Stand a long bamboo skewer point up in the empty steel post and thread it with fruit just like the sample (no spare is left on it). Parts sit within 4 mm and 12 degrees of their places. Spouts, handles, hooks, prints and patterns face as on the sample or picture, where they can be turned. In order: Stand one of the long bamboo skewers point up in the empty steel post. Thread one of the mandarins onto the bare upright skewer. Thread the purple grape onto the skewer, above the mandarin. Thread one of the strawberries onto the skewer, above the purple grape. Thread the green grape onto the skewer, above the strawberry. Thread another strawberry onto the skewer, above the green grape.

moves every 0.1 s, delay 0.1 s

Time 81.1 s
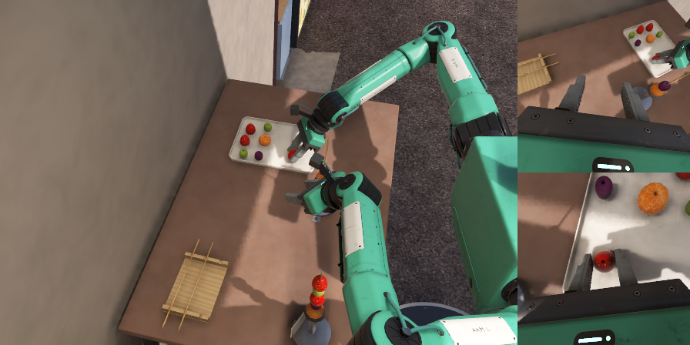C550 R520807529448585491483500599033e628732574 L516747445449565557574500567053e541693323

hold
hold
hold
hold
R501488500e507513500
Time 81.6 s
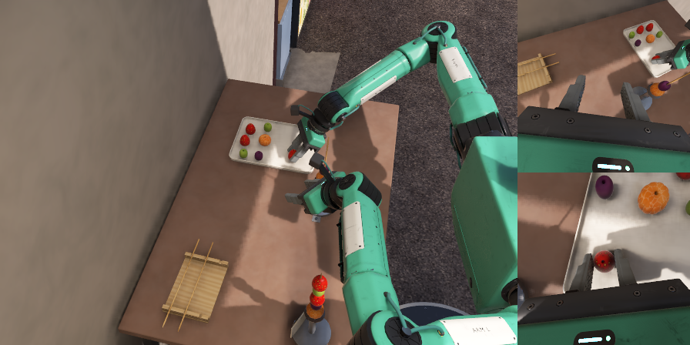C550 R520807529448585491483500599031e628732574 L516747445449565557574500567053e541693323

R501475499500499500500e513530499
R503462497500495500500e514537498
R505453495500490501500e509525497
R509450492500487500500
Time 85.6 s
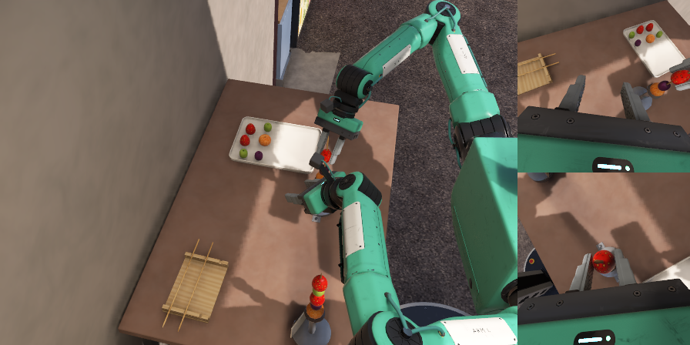C550 R538763484470585456418500557031e622714572 L516747445449565557574500567053e542693323

R501512499
R501506499
hold
hold
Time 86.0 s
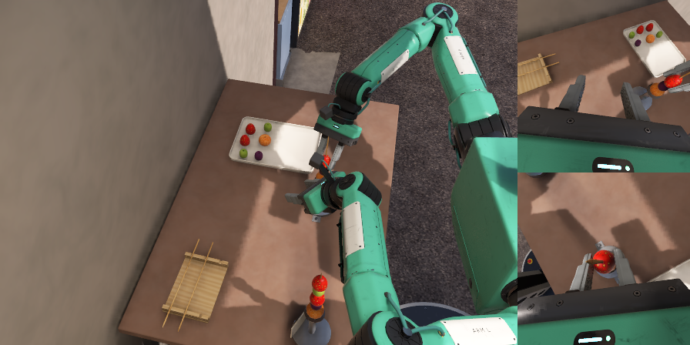C550 R538768484470585456418500557031e622716572 L516747445449565557574500567053e542693323

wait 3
R501500500501500500518
hold
R501499499
hold
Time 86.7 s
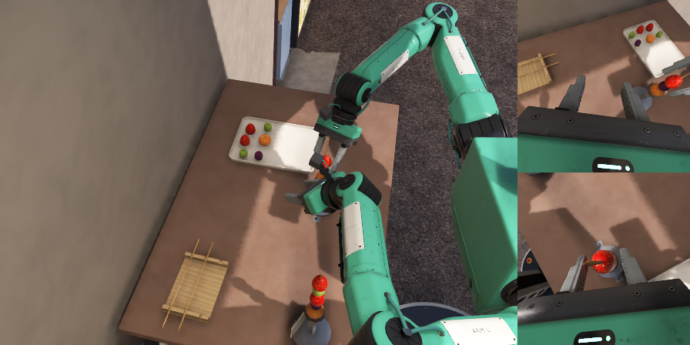C550 R538768484470585457418500557049e621716572 L516747445449565557574500567053e542693323

R504497503
R510496512
R516495523500501500500
R520494533500503500500
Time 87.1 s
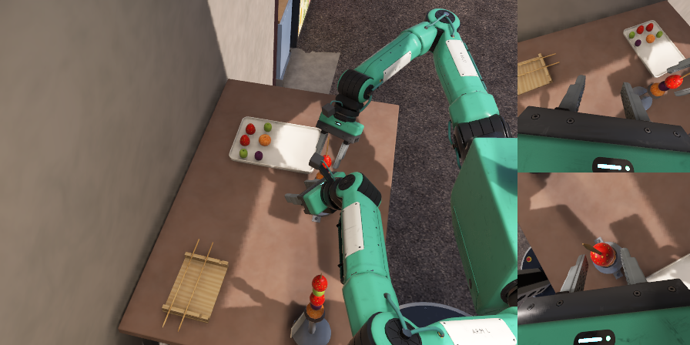C550 R541767487470585457418500557049e625721573 L516747445449564557574500567053e542693323

R513496541500505500500
R500502546500506499500e518553493
R485509545501506499497
R476513542502507499496
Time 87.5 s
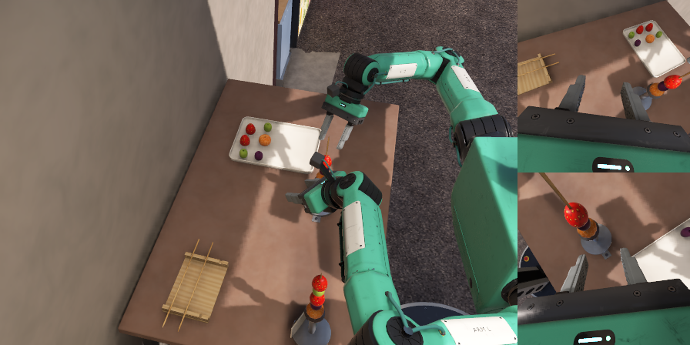C550 R543767505467585458422501563048e635752572 L516747445449564557574500567053e542693323

R470514541502507499497
R469514540501507500500
R469514540501507500497
R469514540501507500500
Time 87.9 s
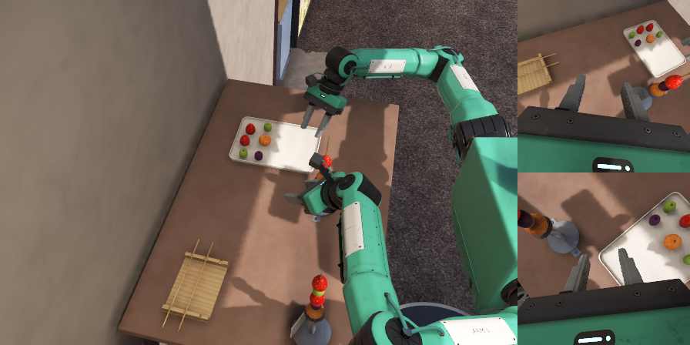C550 R530774523464586463429501570040e635751572 L516747445449565557574500567053e542693323

R469514540501507500500
R469514539501507500500
R469514539501508501500
R470516539501508501500e476443498
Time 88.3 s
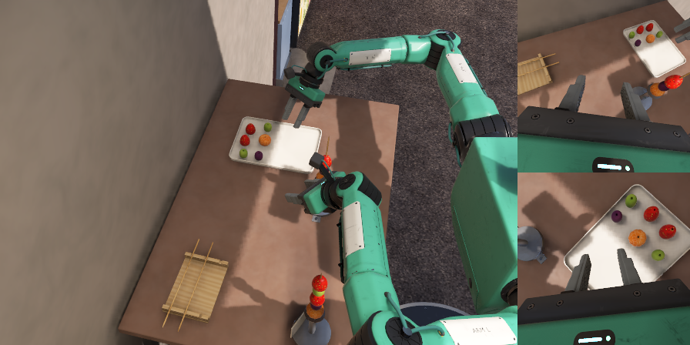C550 R517780540462586467436501577040e631738574 L516747445449565557574500567053e542693323

R471520537501507500500e468448494
R473523533501507500500
R477523528501506501500
R484521520501504501500
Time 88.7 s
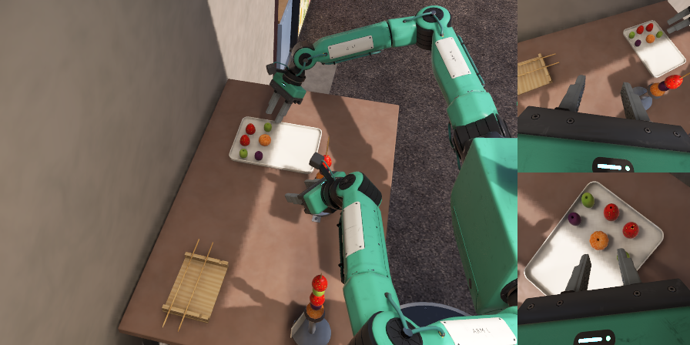C550 R505790556459587471444501583040e619718572 L516747445449564557574500567053e542693323

R491514512501503500500
hold
R500499500
hold
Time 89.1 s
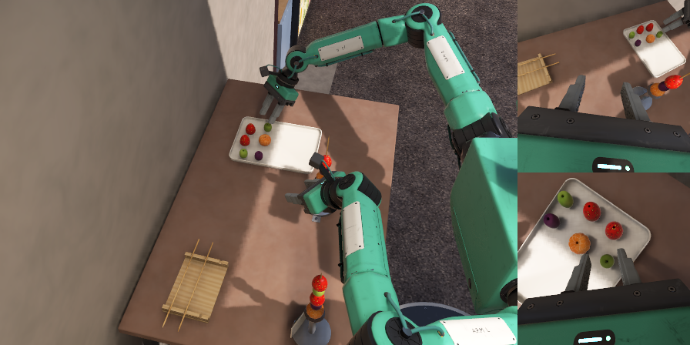C550 R501796560458587473447500585040e612715571 L516747445449565557574500567053e542693323

hold
R501508499
R501517500
R501521500
